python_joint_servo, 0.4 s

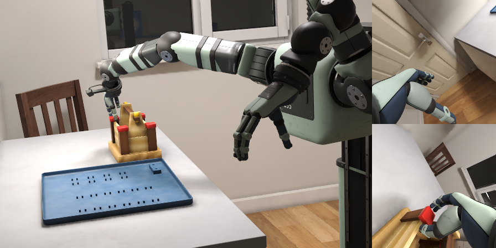R joints 113 41 -49 45 2 -44 45, 359 -783 122, -16 0 -99, -14 -99 2, 42, tips 13 12 105, 20 66 105, 6 67 105, -9 34 55. L joints 156 -13 -59 121 -56 -13 -14, 437 351 266, 0 0 -100, -100 0 0, 81, tips 13 10 103, 18 -89 104, 3 -89 105, -11 -90 102. Torso joints 683. Base. Camera 974 1257 554, -39 -90 -22, -91 41 -7
right.servo_j([1.972, 0.723, -0.863, 0.783, 0.031, -0.761, 0.787])
right.gripper.move(0.042)
right.move_thumb(0.013, 0.012, 0.105)
right.move_index(0.020, 0.066, 0.105)
right.move_middle(0.006, 0.067, 0.105)
right.move_ring(-0.009, 0.034, 0.055)
left.servo_j([2.714, -0.226, -1.029, 2.104, -0.976, -0.218, -0.238])
left.gripper.move(0.081)
left.move_thumb(0.013, 0.010, 0.103)
left.move_index(0.018, -0.089, 0.104)
left.move_middle(0.003, -0.089, 0.105)
left.move_ring(-0.011, -0.090, 0.102)
torso.move(0.683)
base.move(0.000, 0.000, 0.000)

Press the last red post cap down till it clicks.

right.servo_j([1.986, 0.745, -0.877, 0.721, 0.025, -0.813, 0.769])
right.move_thumb(0.014, 0.012, 0.105)
right.move_middle(0.005, 0.066, 0.105)
left.servo_j([2.715, -0.228, -1.029, 2.104, -0.976, -0.219, -0.237])
